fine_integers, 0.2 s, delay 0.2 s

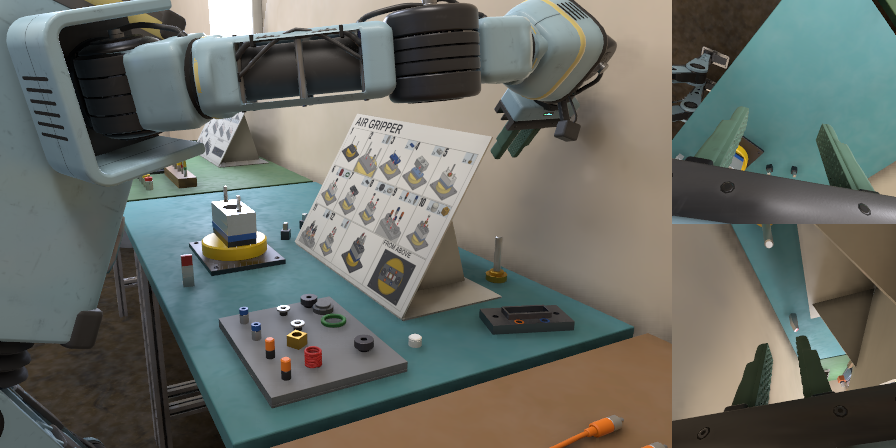R 618 -420 231, 26 60 -76, -92 39 -1, 25. L 441 362 304, 0 0 -100, 99 17 0, 68. Base. Camera -266 -879 381, 69 67 -28, 69 -72 -1
61759,-42048,23094,-13858,20805,5045,2479,44142,36202,30439,20177,24000,-10,6778,0,0,0

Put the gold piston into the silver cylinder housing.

62215,-42198,14315,-12617,20567,5154,2479,44138,36188,30456,20196,23996,-34,6778,1,6,0
